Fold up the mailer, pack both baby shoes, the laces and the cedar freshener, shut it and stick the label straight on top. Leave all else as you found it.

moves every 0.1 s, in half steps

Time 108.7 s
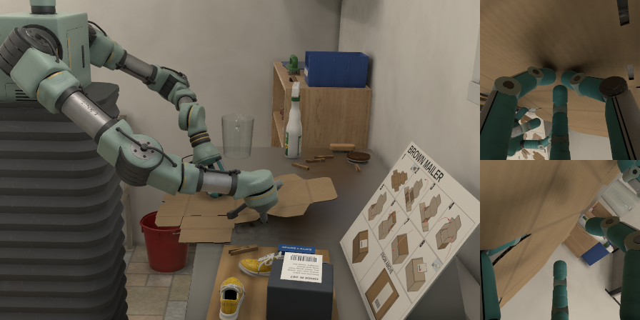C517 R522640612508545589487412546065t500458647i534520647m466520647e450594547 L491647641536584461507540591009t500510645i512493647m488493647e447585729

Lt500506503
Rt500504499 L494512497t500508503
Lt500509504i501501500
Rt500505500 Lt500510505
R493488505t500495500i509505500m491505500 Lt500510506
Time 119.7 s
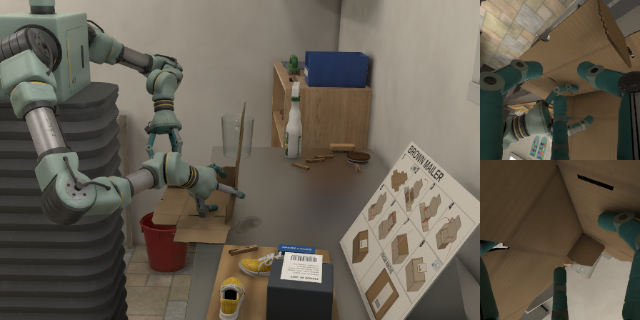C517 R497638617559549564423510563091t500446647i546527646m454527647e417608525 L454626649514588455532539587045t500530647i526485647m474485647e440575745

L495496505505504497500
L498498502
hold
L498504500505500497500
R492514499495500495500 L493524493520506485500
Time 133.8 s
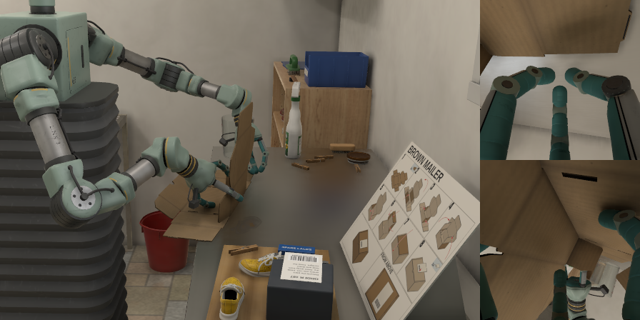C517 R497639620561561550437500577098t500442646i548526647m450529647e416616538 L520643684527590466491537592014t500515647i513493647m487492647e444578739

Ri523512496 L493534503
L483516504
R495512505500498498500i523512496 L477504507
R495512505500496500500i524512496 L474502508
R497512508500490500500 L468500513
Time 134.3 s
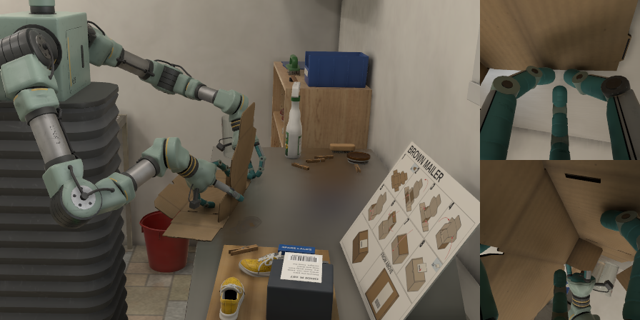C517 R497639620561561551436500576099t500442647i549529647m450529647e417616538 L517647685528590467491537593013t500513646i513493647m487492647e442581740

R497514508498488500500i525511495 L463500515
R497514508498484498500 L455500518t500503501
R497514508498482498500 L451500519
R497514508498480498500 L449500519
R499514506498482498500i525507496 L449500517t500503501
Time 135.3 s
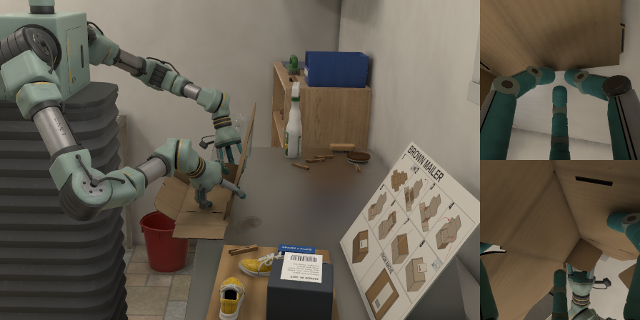C517 R497638623549561562422499563102t500443647i550535646m450529647e424608532 L503647690528590467491537593014t500515646i513493647m487492647e431579750

Ri523501497 L496500499
Rt500502500i506495500m504498500
Rt500506501i496491501m508495500
R496516499497500493500t500518500i480482499m523487498 L501484492t500513501i507496500m492496500
R492514499499502492500t500532495i463472491m538478489 L509456479t500523500i513492500m486492500
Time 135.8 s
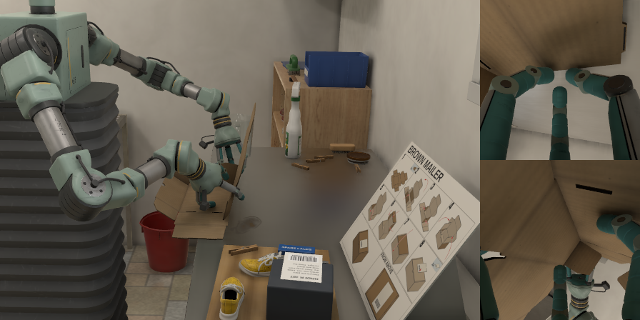C517 R497640623549562561422500562085t500448647i543528647m458524647e424609532 L503647690527590467491537593016t500516646i514492647m486492647e431579751

R486510500499500490500t500540488i454470479m546474478 L485430478502502502500t500524500
R486502498501502490500t500488501i513507501m484509502 L435420488504504503500t500512499
R490496499499500490500t500470504i532518506 L383422501505508505500t500498500
Rt500462505i542524509 L386444505505508505500t500493500
Ri518510501 L424466505
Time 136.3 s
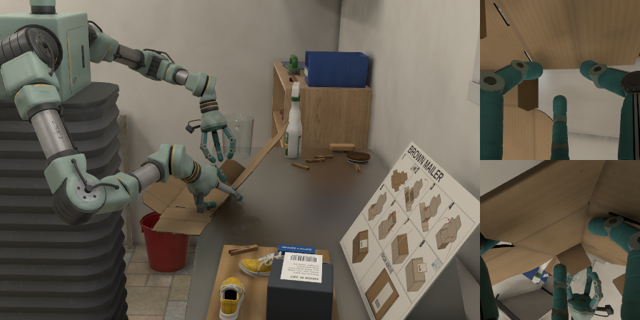C517 R495641623552559561422504563079t500446647i536522646m460523647e420611532 L491634688525591468493534594047t500533647i526485647m474485647e427572757

Rt500491499i514507501 L467486501
R502502498500500500500t500497499i513506501
Rt500500499i515506501 L499498496500500502500
R500498498t500503499i516506500 L500498498500500500500
R498500500t500504500i517506500
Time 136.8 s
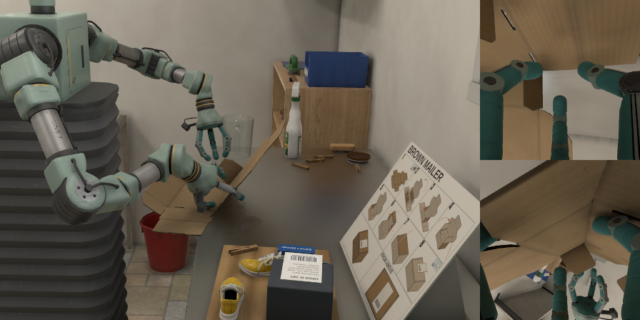C517 R495640623553559562422504563090t500440646i539525646m455526647e420611532 L487633688523592468493534594045t500531647i526485647m473485647e426571758

Rt500505500i518506500
Rt500505501i518506500
Rt500505500i519506499
R496504499t500504500i519506499
Rt500503500i520506499
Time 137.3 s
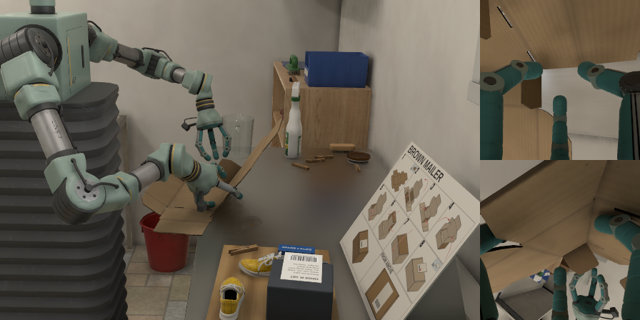C517 R495640623553558562422504563087t500447646i541526647m455526647e420611532 L487633688524592468493534594045t500531647i526485647m473485647e426571758

L494492497t500496500i496502500m504502500
Ri521506498 L481464491502502498500t500488500i490506500m511506500
Ri522506498 L467432479504504499500t500488500i490506500
L463418450505500495500t500488500i490506500m510506500
Rt500501501i522506498 L465424420505492493500t500490496i487508494m513508494
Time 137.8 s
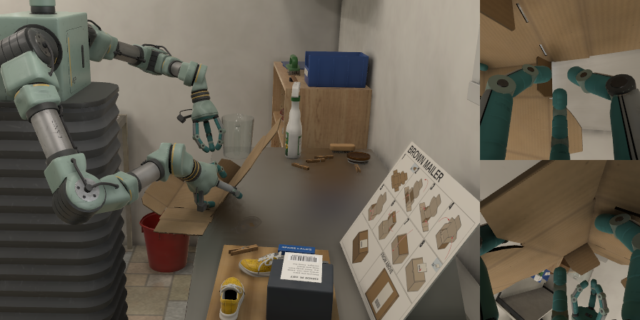C517 R495639623553558562422504563087t500448646i543526647m455526647e420611532 L483624684525592470495532595019t500517647i515491647m485491647e426567759

Ri523506497 L472446391505484491500t500498500i497502500m503502500
Ri523506497 L480470374506478487500t500491496i489507494m512507494
Ri523506497 L487504369503476482500t500481490i478513484m522513484
Ri523506497 L493536374499478480500t500499500i497501499m503502499
Ri524506497 L499566397499482482500t500507504i507495505m493495505
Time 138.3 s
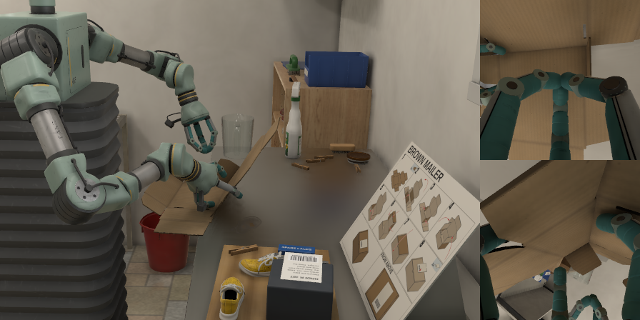C517 R495639623553558562422503563087t500449647i544527647m455526647e420611532 L481623661537590477485531594000t500509644i507497643m494497643e442572745

Rt500499500i524505497 L503584424498488486500m492495505
L509598455m494496503
L512602475
Ri525505497 L510588489
L507568495
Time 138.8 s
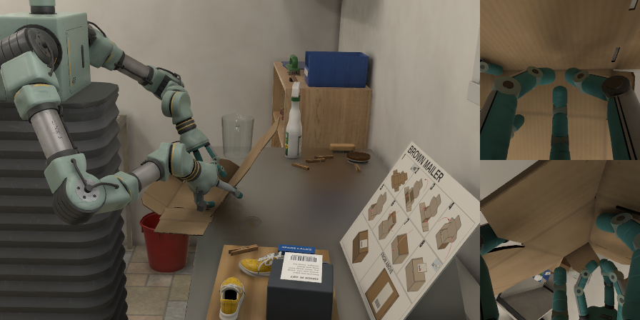C517 R495639623553558562423503563088t500447647i544526647m455526647e420611532 L483641653543588478483532593014t500515647i513493647m487492647e442587734

Rt500500499i525505496 L502550498
L500538500
Ri526506496 L498524500
hold
hold
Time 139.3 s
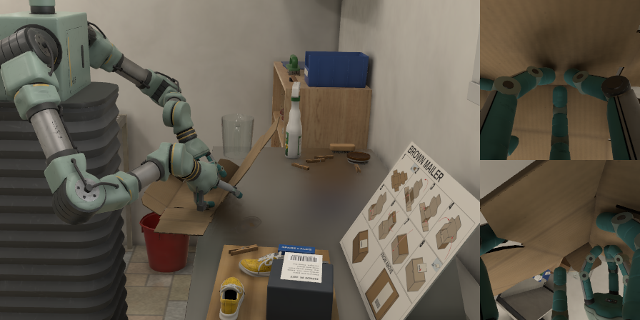C517 R495639623553558562422503563088t500448646i545526646m455526647e420611532 L484647653543587478483532593014t500514646i513493647m487492647e440591733

hold
hold
R501504492497508504500t500500501 Lt500502501
R505500491497518506500i526506497
R512500490499526508500 L496502497t500503501
R513504492499528508500i523505497 L496504497
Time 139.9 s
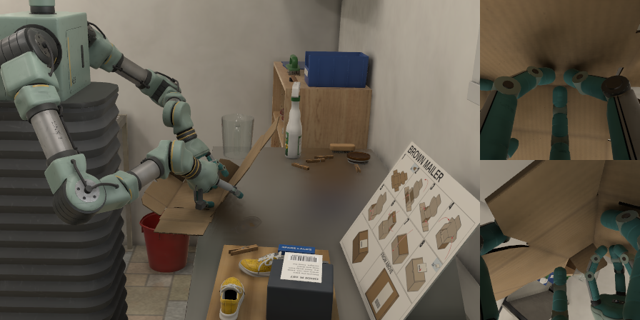C517 R496638622555559559427501568092t500447647i550528646m455526647e420612534 L484647653543588478483532593013t500513646i513493647m487492647e440591733

R515506492499526506500i520503497
R515510494499524506500i517502498 L498504498t500504502
R519510495i515500498 L501504496500498502500
R523510493i512499499 L507504493498496502500
R533512493498500498500i510497500 L516504488498494502500
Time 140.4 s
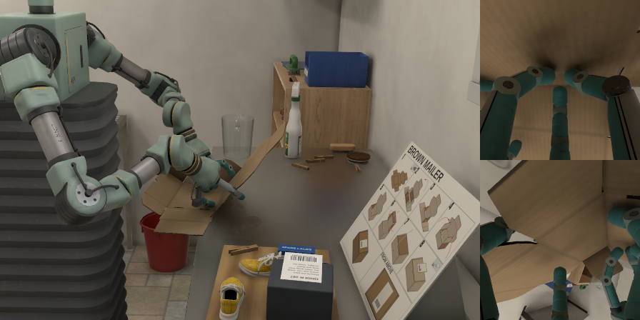C517 R499638621559562551436497577096t500447647i555532645m455526647e420615538 L484647653543587478483532593014t500514646i513493647m487492647e440591733

R542512492498494498500t500500499i507496500 L524504485498490502500t500504503
R550512491499488496500i506495501 L533504483500488500500
R554510490499486496500i505495501 L535504479500486500500t500505503
R556508488499486496500i505495501 L537504479500486500500t500506502
R554506488498486498500i505496501 L535504479500486502500
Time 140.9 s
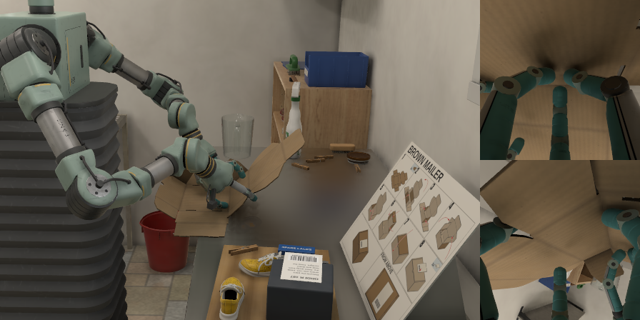C517 R508639620556562555432497573092t500448646i550528647m455526647e427610537 L490647650545587481475532591013t500513646i513493647m487492647e443592728

R548506489498488498500i506496500 L533504483500488500500
R540504490498490498500i506497500 L526506486500490500500t500507503
Ri505497500 L518510490
L509514495
Ri504497500
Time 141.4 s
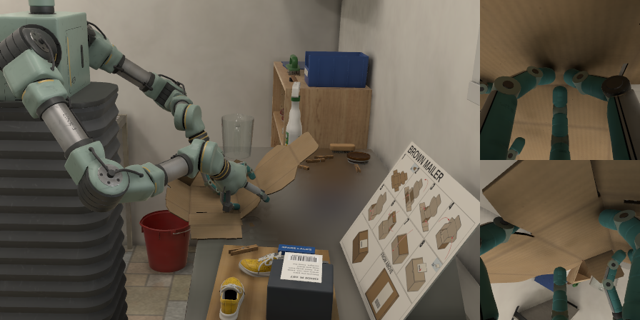C517 R515639619553562558427497569091t500447646i548526647m455526647e433605536 L495647648546587484470532590013t500513646i513493647m487492647e445592723

L500514500
Ri503497500 Lt500509504
hold
Ri502497500 Lt500510505
Lt500511505
R502498498503500507500t500497501i505499499m497501500e506498503
R498492498513498524500e517484496 Lt500512505
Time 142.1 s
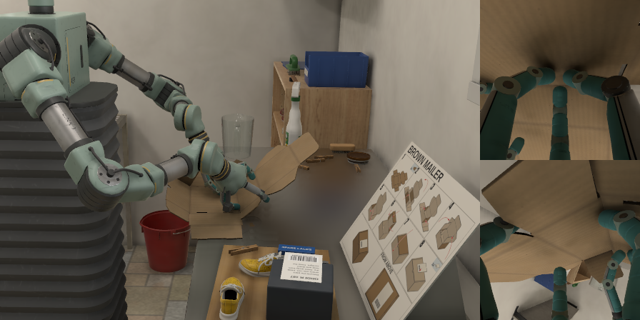C517 R514639619553562558427497569091t500447646i548526647m454526647e433605536 L495647648546587484470532590013t500513645i513493647m487492647e445592723

R496488497524498540500e529468492
R496484499533498553500t500499500m499501500e539460494 Lt500513505
R500484498536498560500i498502501
R504486499537496564500i496502501 Lt500513506
R500492512532496555500 Lt500514506
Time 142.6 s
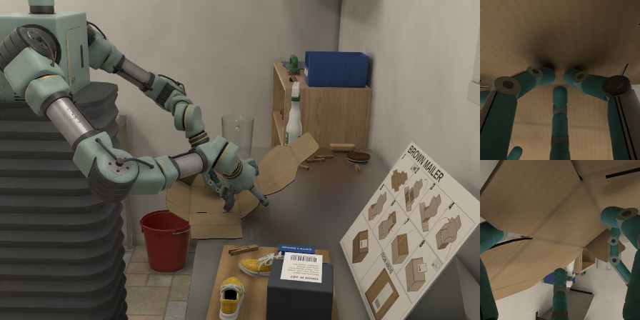C517 R514637619531564571433462564097t500443647i550527647m452528647e439598535 L495647648546587484470532590013t500513645i513493647m487492647e445592723

R494496538523498538500t500502500i498501500
R482496550508498511500
R472494540496496489500 Lt500514505
R460494524488494474500
R454496513486494470500
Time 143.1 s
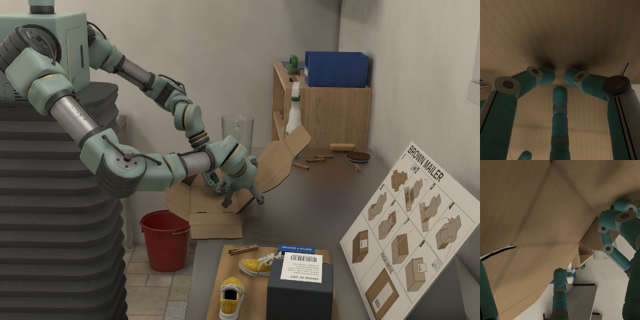C517 R511636624523562575436452560096t500443646i548528647m452528647e442598538 L495647647546587484470532590014t500514646i513493647m487492647e446592723

R452498511485494467500t500503500
R452500507485494467500 L500516500498498502500
R454504507485492465500
R459506504485492465500 Lt500513505
R465508503483492463500
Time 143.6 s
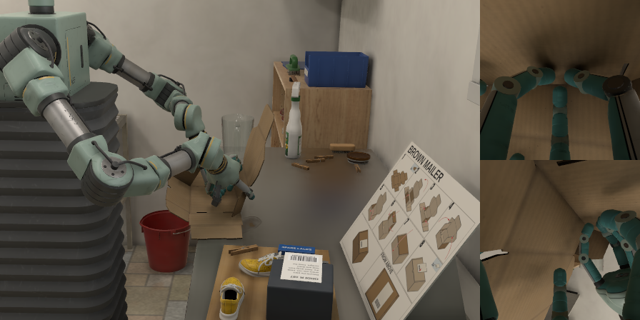C517 R504636625532564570425472560095t500444646i548528647m452528647e435601533 L495647647546587484469532590014t500514646i513493647m487492647e446592723

R473508502483492463500t500503501 Lt500513505
R482510501483492463500
R488510502483492463500
R491508503486494470500
Rt500503500
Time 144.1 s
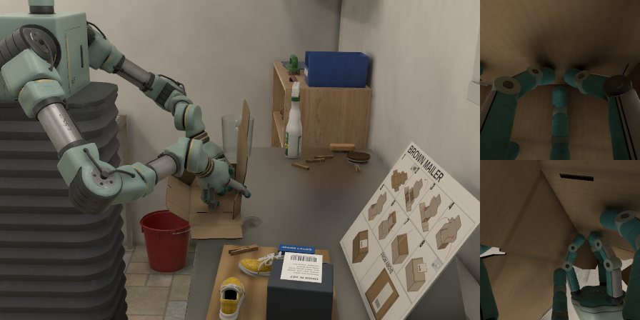C517 R500639624545562565418499557095t500445647i548528647m452528647e429605532 L495647648546587485469532589014t500514646i513493647m487492647e446592723

hold
R498498502 Lt500512506
hold
R498498502498500498500
Lt500512505
R498502502t500502500 L500516500
R498506502
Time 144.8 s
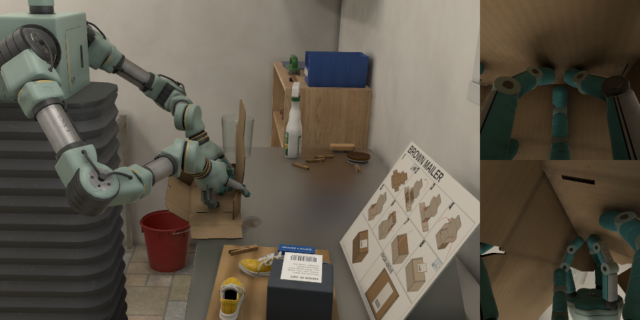C517 R500639624547561564418503557094t500445647i547528647m452528647e428606532 L495647648546588485469532590013t500514646i513493647m487492647e446592723

R498512502i502500500
R500514502t500501500 L498512500
R500514502i504500500 L492494499t500513504
R500512502 L482468497501500504500
Ri508500501 L464436497509500509500
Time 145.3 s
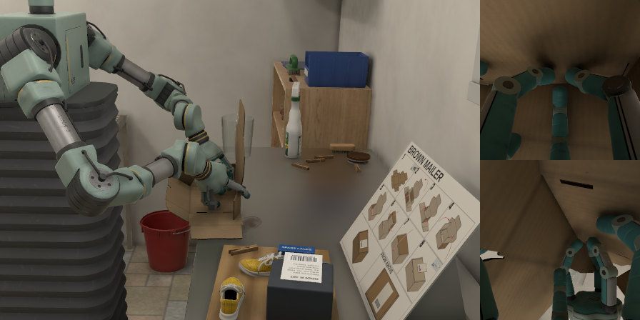C517 R500640624546561564418503557091t500445647i542528646m452528647e428606532 L494646647545588485469532590016t500518648i513493647m487492647e446592723

Ri510500501 L444408494516502516500
Ri512500501 L425406487523518520500t500494499
Ri513500501 L410418481527538522500t500490497
Rt500500499i514501500 L400434477529556523500t500490497
Ri515501500 L395444474531564523500
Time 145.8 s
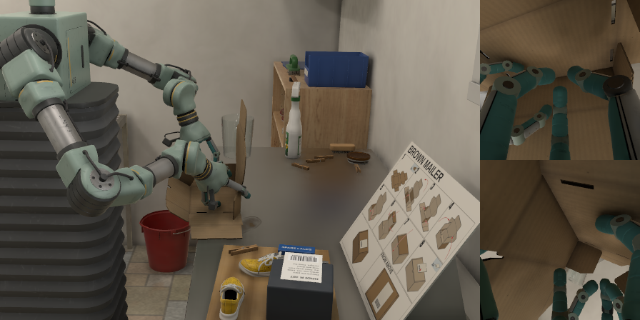C517 R500640624546561564418503557091t500445646i542527647m452528647e428606532 L480631645533594491479516597016t500517648i513493647m487492647e455580719

Ri516501500 L391464472532568517500t500498499
Rt500501500i517502499 L385486471533570509500
Rt500501501i518502499 L383506468534572503500
Ri519503499 L387516469530568500500e526494409
Ri520503499 L416514477522550499500e515502425
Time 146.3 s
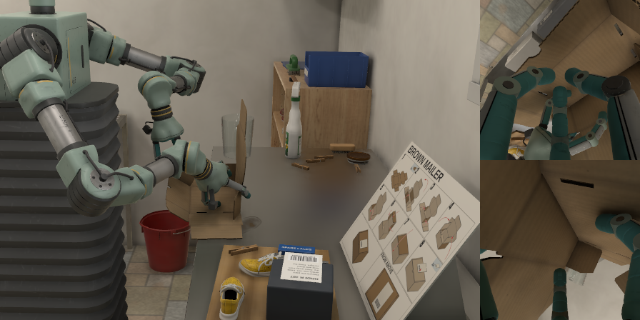C517 R500640625546561564418502557092t500444646i543526647m452528647e428606532 L461628639524597499521496598014t500515647i513493647m487492647e463572706

Ri521503499
Ri522503498
Ri522504498 L494498501502504500500
Ri523504497
Ri524504497
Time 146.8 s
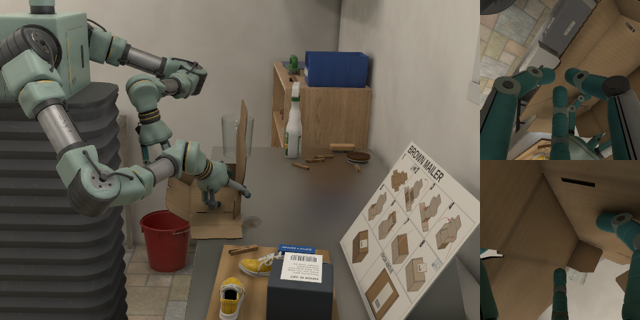C517 R500639625546561565418502557092t500444647i544527647m452528647e428606532 L453629637525597502537489592014t500515647i513492647m487492647e464573700

R496512499i524504497 L499508504501500496500t500508500i507496500m494496500
R496514499i525504497 L501526506500500488500t500515500i514492500m487492500
R494516499i525505497 L499546508502500472500t500514500m488493500
Ri526505497 L493556507503500454500
Ri527505496 L501552504503500452500
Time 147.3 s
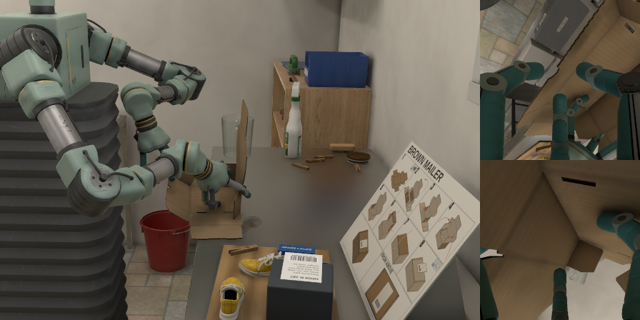C517 R500639625546561565418502557093t500444647i545527647m452528647e428606532 L453635638535593503536483592043t500530647i525485647m475485647e463577698

Rt500502500 L518538501501500464500e484540484
Ri528505496 L540524502
Ri529506496 L552518504
Ri529506495 L552504506500500500500
Ri530506495 L542488506499500506500
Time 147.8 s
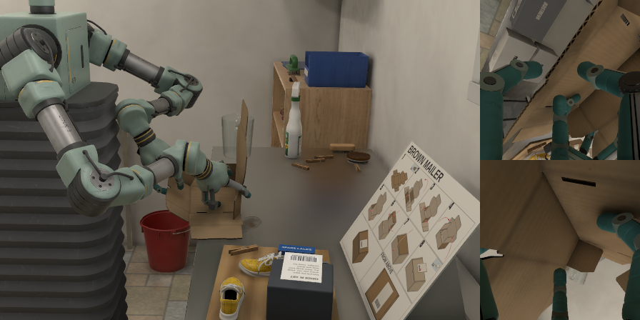C517 R500639625546561565418502557093t500445647i545527647m452528647e428606532 L460641638549587504532477592045t500530647i527485647m474485647e460582698

Ri531506495 L538470506498500512500
R494516499 L536462503497500518500
Ri532507495 L540462504499500522500
L544468503498500524500i498502499
Ri533507494 L546474505498500526500i496502499
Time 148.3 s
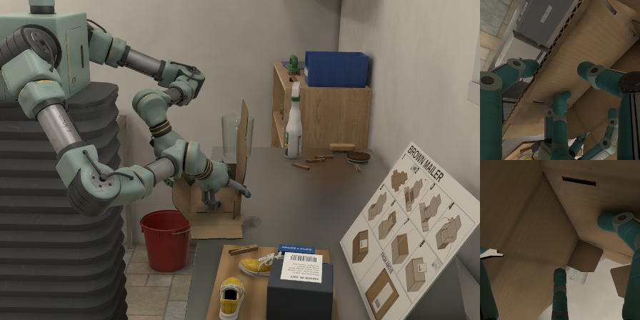C517 R500639625546561565418502557093t500445647i545527647m452528647e428606532 L467636639541591504534481592047t500530647i530483648m474485647e462576704

L544480504496500526500
Ri533507494 L540486504497500522500i494504498
Ri534508494 L536488503498500516500i493504498
Ri534508493 L526492502i492505497
Ri535508493 Li491505497
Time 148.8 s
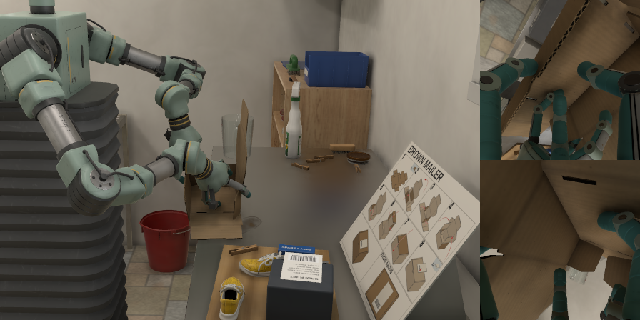C517 R500639625546561565418502557093t500445647i546527647m452528647e428606532 L474634639526596502537488592048t500530647i531482648m474485647e463572708

Rt500501501 L494476513487498504500i490506497
L464442535463492507500i490506497
Ri536509492 L451414572442484508500i490506497e426504669
L458402609430478506500i491505497
Rt500501500 L461420638433476504500i496502499
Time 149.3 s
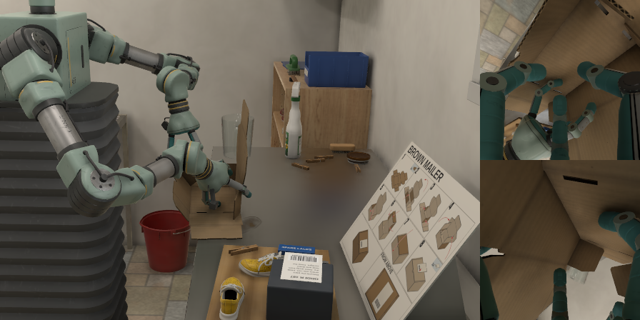C517 R500639625546560565418502557094t500444647i547527647m452528647e428606532 L470624646523596481531512594041t500530647i521488645m474485647e455572728

Ri536509492 L456448649441478501500i504498502
L439476651452480499500i506496502
L428494647458484498500
Rt500502499i536509491 L433500622468488497500
Ri537510491 L456500578480492499500
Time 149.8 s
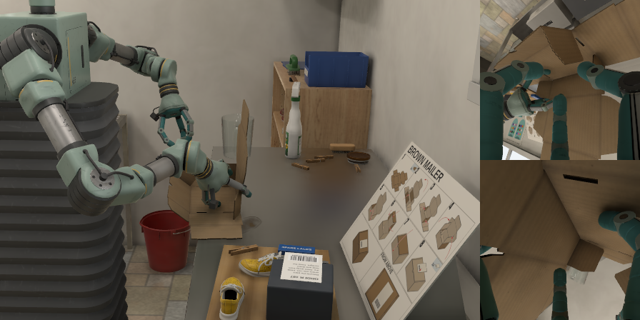C517 R500639625546561565418502557094t500444647i547527647m452528647e428606532 L459618674527584453519544588044t500530647i526485646m474485647e414568765

L479498535490496499500
Rt500502500
Ri537511491
Ri537511491
Ri537511491 L495502503t500504500i504498500m497498500
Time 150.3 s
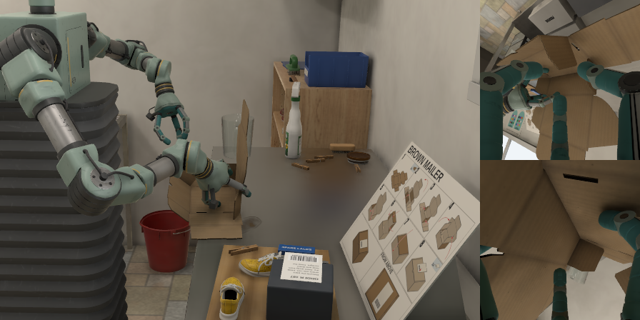C517 R500639625546561565418502557094t500445646i547527646m452528647e429606532 L457618679529582450517547586045t500530647i526485646m474485647e406564769

R490520497497500493500 L485518522492498501500t500512500i511494500m489494500
R490518497497500491500 L471536544486498500500t500520500i518490500m482490500
R488518496498500490500 L461560561481494495500t500525500i522487500m478487500
R488518496496500487500i537512491 L456574562482492487500t500526499i524486500m476486499
Rt500501500 L462580549487488480500t500519499
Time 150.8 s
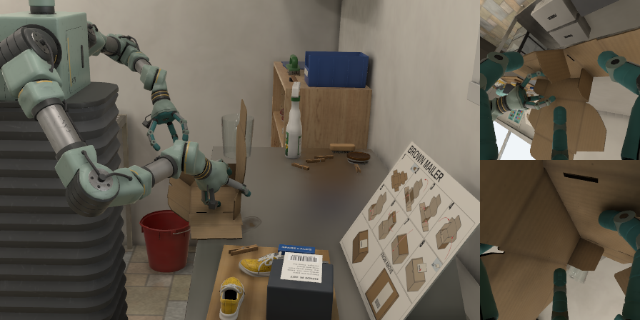C517 R500639625547559565418503557094t500445646i548527646m452528647e427606532 L453624685530578444516553583089t500554647i545474647m455474647e394559773

L472578528494488475500
Ri537512491 L478574511496488473500e458544496
L481572503498488471500e453566489
L484574502498488469500e436584482
Ri537512491 L481582503499486467500e417602472
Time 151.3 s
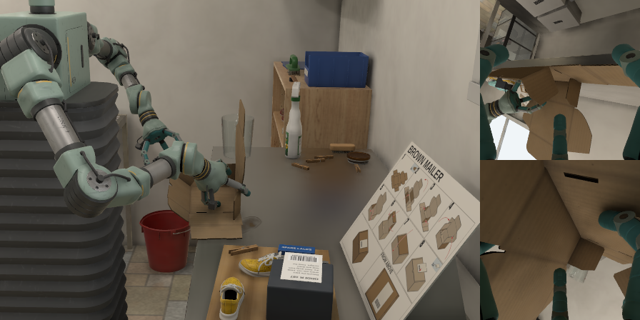C517 R500639625548558565418505557094t500445646i547527646m452528647e427607532 L449640690549567444519554582119t500568646i558466647m442466646e385566773

Rt500500501 L481586503499484465500
L486594502504482462500
L497608493508480459500
Rt500501500i537513491 L511618483515478456500
L533618470516478458500
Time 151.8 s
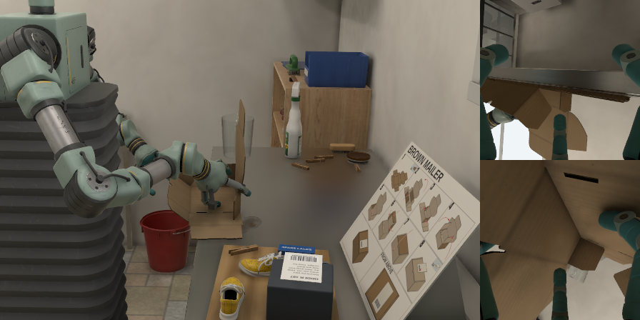C517 R500639625549558565418505557095t500444647i547527647m452528647e427607532 L448659690570553452523547585120t500568646i558466647m442466646e362593759

L554604466515480464500
Rt500502500 L575568469511486477500
L586528478
L570488490503500496500
Rt500502499 L545462497500506502500
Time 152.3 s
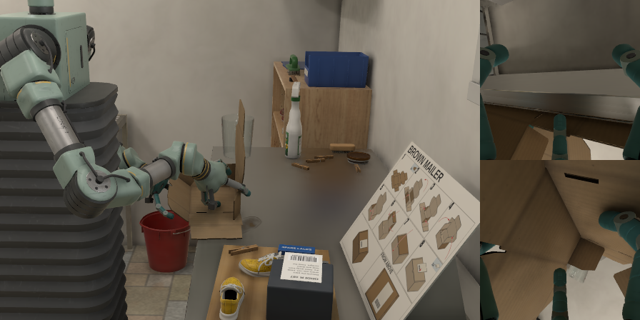C517 R500639625549558565418505557094t500445647i547527647m452528647e427607532 L462671685582544463522537590119t500568646i558466647m442466646e359613738

Ri537512490 L518438499498512512500
Rt500501499 L506422499499514522500
L498408498503508535500m498500500
L492412499510500542500m497499500
L488434500511498536500m496499500
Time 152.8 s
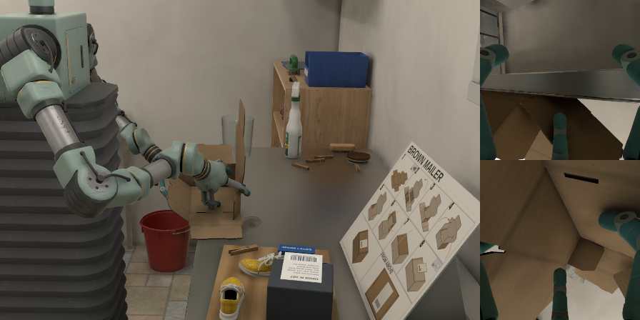C517 R500639625549558565418505557093t500445646i547527646m452528647e427607532 L465659685574552458523540589118t500568646i558466647m443467647e378598757

hold
Rt500500501 Lm497498499
Ri537512491
hold
hold
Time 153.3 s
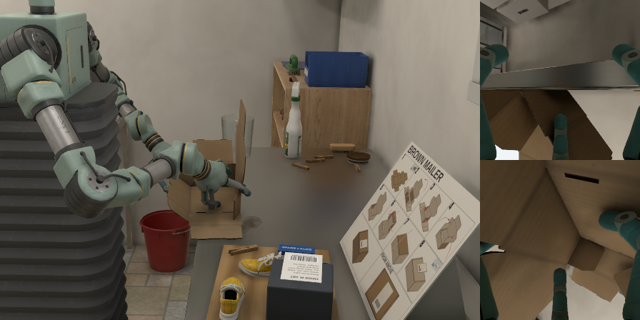C517 R500639625549558565418505557095t500444647i547527646m452528647e427607532 L463654685567563461517539591120t500568646i558466647m441467647e384593761

Rt500501500 L499480494499494508500m499497499
L498454484495486521500
L500432470493476531500
L503422456493470533500
L506426444497466532500e574544452
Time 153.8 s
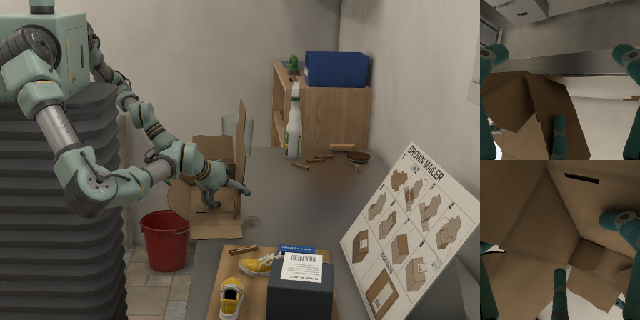C517 R500639625549558565418505557095t500444647i547527646m452528647e427607532 L463646682562570465502543590120t500568646i558466647m441466646e390592760

Rt500502500i536511492 L513430439504466529500e592564427
L525436441511472524500m499498500
L536440449518480517500
L547446458521488507500
L553450467523496495500
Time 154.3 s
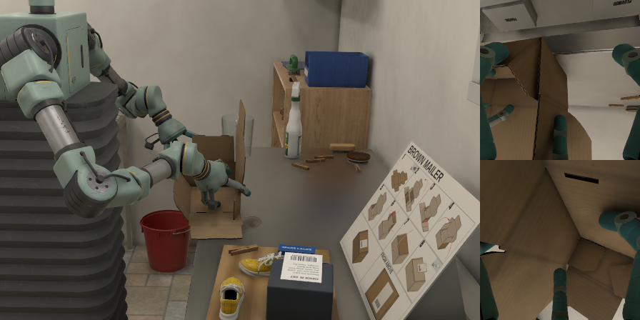C517 R500639625549558565418505557094t500444647i547527646m452528647e427607532 L469634672555581482479534592121t500568646i560468646m440465646e408603746

Rt500502499 L553460471528506490500i499498500m500499500
L547470471534518491500i498497500
L540482465536526503500i497497500
Rt500501500i536511492 L536492461534526519500i495497501
L534500459527520536500i494497501m501497500
